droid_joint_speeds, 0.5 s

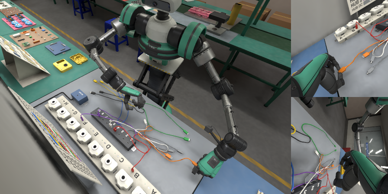R joints 72 24 -74 92 103 -51 -99, 461 134 147, 44 52 -74, -74 67 3, 13, tips 17 27 106, 18 67 108, 6 43 75, -10 40 66, -22 39 60. L joints 21 53 6 72 72 -73 -25, 501 511 54, -9 -18 -98, -98 17 6, 3, tips 18 -34 107, 18 -57 109, 7 -46 63, -10 -43 56, -22 -42 51. Torso joints 274. Base. Camera 860 415 796, -58 -34 -74, -56 83 6

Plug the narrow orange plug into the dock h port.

[0.00, 0.00, 0.00, 0.00, 0.00, 0.00, 0.00, 0.86, 0.000, 0.000, 0.000, 0.000, 0.000, 0.000, 0.000, 0.000, 0.000, 0.000, 0.000, 0.000, 0.000, 0.000, 0.000, -0.05, -0.18, -0.05, 0.38, 0.28, -0.32, 0.27, 1.00, 0.002, -0.015, -0.010, 0.002, 0.011, -0.008, 0.000, 0.000, 0.000, 0.000, 0.000, 0.000, 0.000, 0.000, 0.000, 0.000, 0.000, 0.000, 0.000]
